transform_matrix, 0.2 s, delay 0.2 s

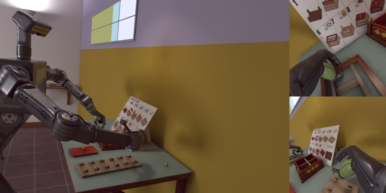R 584 -95 124, -24 77 -60, 79 51 34, 30, tips 15 25 124, 24 70 126, 6 70 126, -10 40 66, -22 39 60. L 417 405 24, 2 -12 -99, -98 -20 0, 13, tips 16 -31 125, 21 -59 125, 4 -59 124, -10 -40 66, -22 -39 60. Base. Camera 389 -1193 535, 21 97 -15, 98 -20 10
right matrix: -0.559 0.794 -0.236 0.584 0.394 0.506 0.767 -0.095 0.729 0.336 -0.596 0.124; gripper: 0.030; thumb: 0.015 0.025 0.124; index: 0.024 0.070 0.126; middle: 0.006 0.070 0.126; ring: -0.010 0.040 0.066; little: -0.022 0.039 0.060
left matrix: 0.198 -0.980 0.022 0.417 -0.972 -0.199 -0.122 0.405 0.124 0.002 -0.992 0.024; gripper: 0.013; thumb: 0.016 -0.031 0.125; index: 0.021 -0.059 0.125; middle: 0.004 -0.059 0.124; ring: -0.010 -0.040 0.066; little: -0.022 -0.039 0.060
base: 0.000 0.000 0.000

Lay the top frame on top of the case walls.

right matrix: -0.559 0.794 -0.236 0.584 0.393 0.505 0.768 -0.095 0.730 0.337 -0.595 0.124; thumb: 0.015 0.024 0.124; index: 0.024 0.069 0.126; middle: 0.006 0.070 0.125; little: -0.021 0.039 0.060
left matrix: 0.198 -0.980 0.023 0.417 -0.972 -0.199 -0.122 0.405 0.124 0.002 -0.992 0.028; gripper: 0.000; thumb: 0.017 -0.047 0.121; index: 0.020 -0.053 0.123; middle: 0.004 -0.053 0.123; little: -0.021 -0.039 0.060
